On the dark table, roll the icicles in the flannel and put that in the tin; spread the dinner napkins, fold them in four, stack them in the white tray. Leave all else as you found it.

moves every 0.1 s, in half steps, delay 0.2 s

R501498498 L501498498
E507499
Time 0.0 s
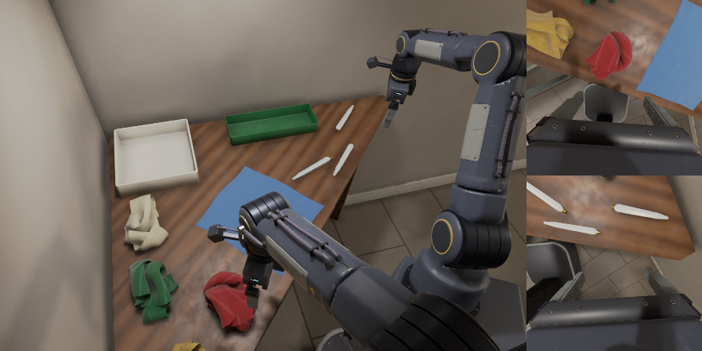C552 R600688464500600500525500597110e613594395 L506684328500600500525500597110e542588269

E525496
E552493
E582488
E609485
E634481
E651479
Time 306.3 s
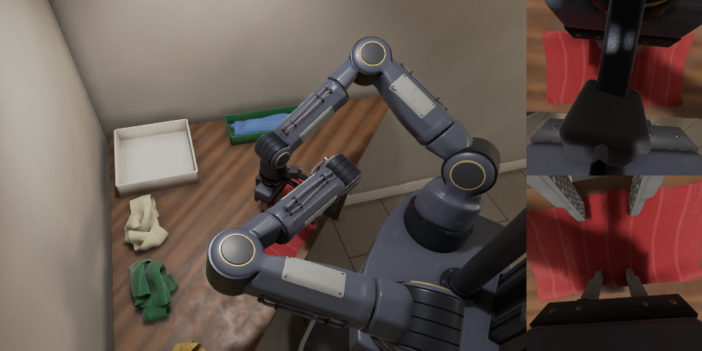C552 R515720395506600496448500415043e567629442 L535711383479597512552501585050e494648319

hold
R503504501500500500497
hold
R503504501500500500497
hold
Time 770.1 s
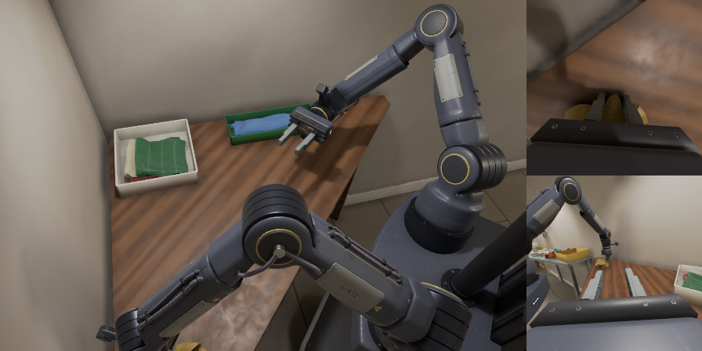C552 R521673411441500419419500559040e609615458 L455721293500600500534500594033e509610315

L502498499500500500497
hold
L500498500500500500497
hold
L502500499500500500497
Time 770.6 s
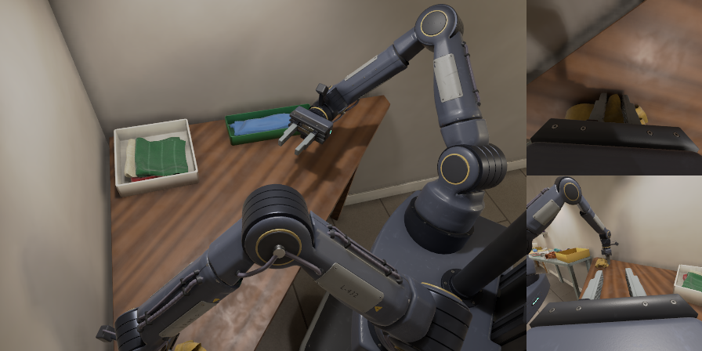C552 R521673411441500419419500559040e609615458 L455721293500600500534500594024e509610315

hold
L502498499501500502497
L502498499
L502498499500500500497
hold
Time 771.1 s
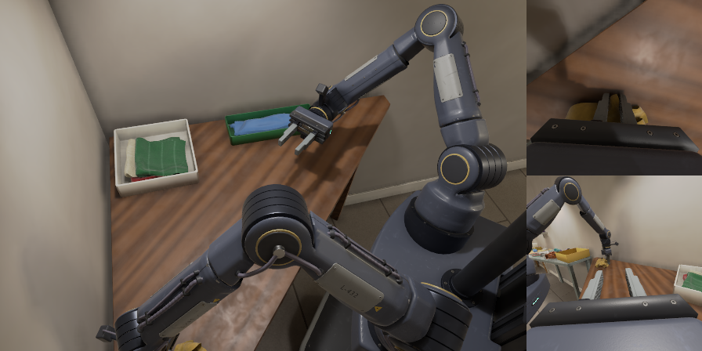C552 R521673411441500419419500559040e609615458 L455721293500600500534500594018e509610315

L502498499500500500497
hold
L502500499500500500497
hold
L502498499500500500497
L504498498
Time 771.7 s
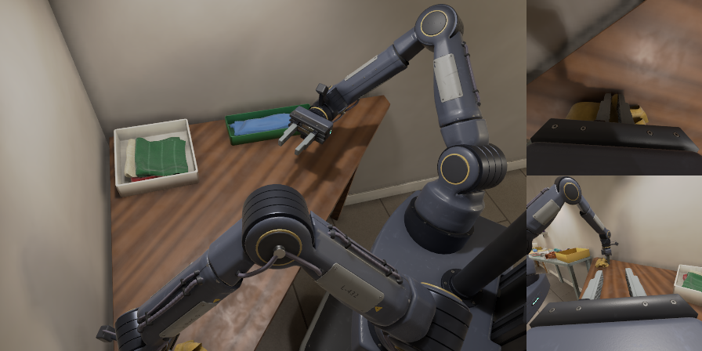C552 R521673411441500419419500559040e609615458 L455721293500600500534500594012e509610315

L504498498500500500497
hold
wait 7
L502498499500500500495
hold
hold
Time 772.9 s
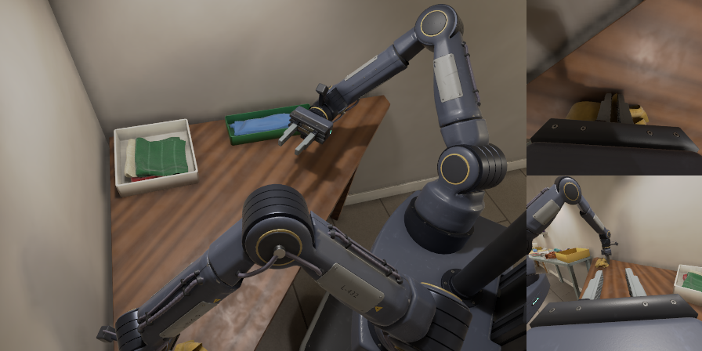C552 R521673411441500419419500559040e609615458 L456721293500600500534500594010e510610315

hold
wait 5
L503482501502500504500
L505464502503502505500
L507450501502504508500
L508442502503504510500
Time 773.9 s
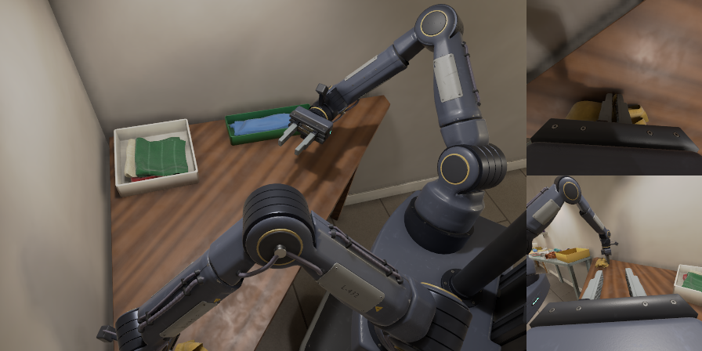C552 R521673411441500419419500559040e609615458 L456719293499600500534500594007e510608315

L510440501503502510500e539458492
L511436503504504511500e544456492
L512428505503506514500
L515416506501506518500
L516412509502506520500
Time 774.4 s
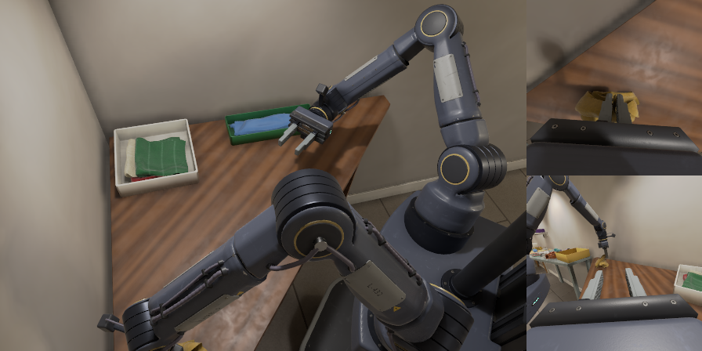C552 R521673411441500419419500559040e609615458 L458704293490599503538501593007e521596312

L517406511503506521500
L517406511500506521500e586454474
L518406513500506521500e589462472
L518414515500506521500
L518420520501506518500
